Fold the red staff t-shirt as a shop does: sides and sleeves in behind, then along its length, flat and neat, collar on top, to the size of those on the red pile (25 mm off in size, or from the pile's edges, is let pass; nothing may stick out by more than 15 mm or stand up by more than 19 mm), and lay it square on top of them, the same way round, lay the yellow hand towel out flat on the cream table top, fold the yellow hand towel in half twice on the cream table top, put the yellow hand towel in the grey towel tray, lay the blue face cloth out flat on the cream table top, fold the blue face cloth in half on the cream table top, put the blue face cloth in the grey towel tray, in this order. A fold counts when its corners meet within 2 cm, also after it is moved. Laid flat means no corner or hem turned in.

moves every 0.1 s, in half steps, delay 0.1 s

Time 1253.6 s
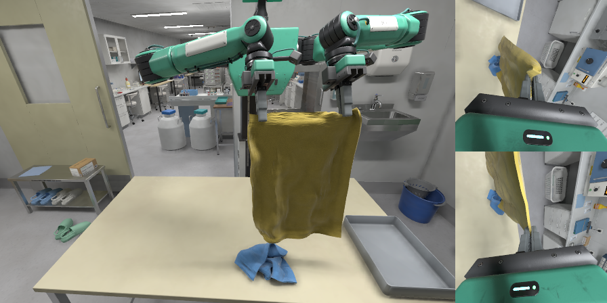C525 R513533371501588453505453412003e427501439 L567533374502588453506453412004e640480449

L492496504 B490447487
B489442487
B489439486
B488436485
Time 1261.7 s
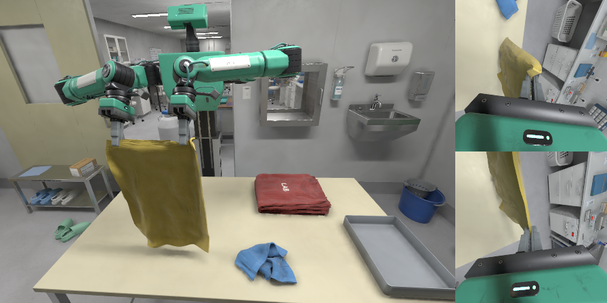C525 R412554389496588453494453412003e340523467 L466554386497588453494453412004e553502450

R500498496 L500498496
R499498492500500498500 L499498490
R499498486 L501498486
R498498478 L498498478
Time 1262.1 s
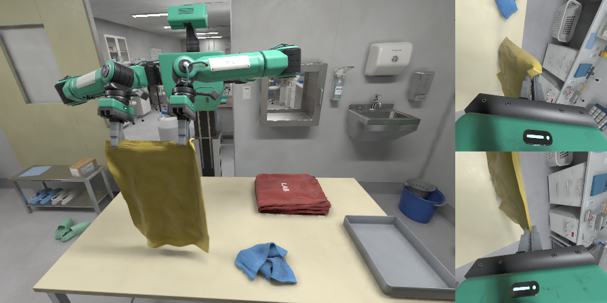C525 R412554387496588453494453412003e340523466 L466554384497588453494453412004e552502449

R498498472500500500500 L498498472
R498500468502500500500 L498500466
R497502462 L497502460502502500500
R499504454 L497504454e463506487
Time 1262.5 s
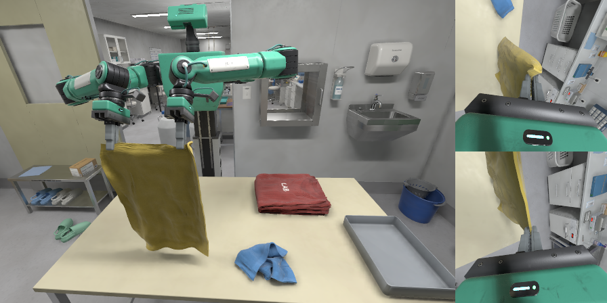C525 R412554380497589454494454411003e344522464 L465554376497589454494454412004e547503448

R499512454502500500500 L496510452502500498500e459508487
R498528468504500500500 L500526468502500498500e467516488
R501540490 L501540492504500500500
R504538524502502500500 L504540522
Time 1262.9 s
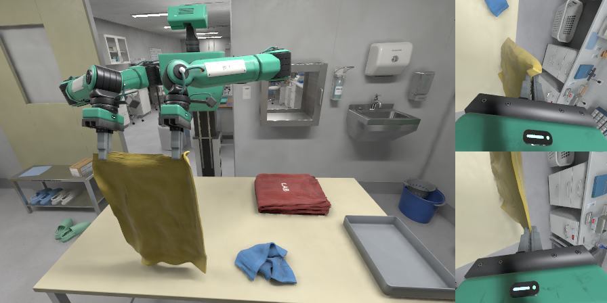C525 R411558372497590456494456410003e349523462 L464558368497590456493456410004e542505446

R504534552 L504536550502502500500
R503534562502500500500 L505532562502502500500
R504534560504500500500 L504534560504500500500
R504538556506500500500 L504538556
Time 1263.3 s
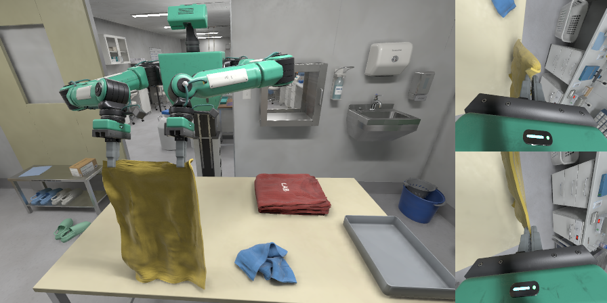C525 R412567380497590457494457410003e345528464 L465566376497590457493457410004e547509447

R504540554 L504540554504500500500e514510505
R502540556504502498500 L506540554506500500500e514510505
R504536556506502498500 L504536556506502500500
R504536556506500500500 L504538558506502498500
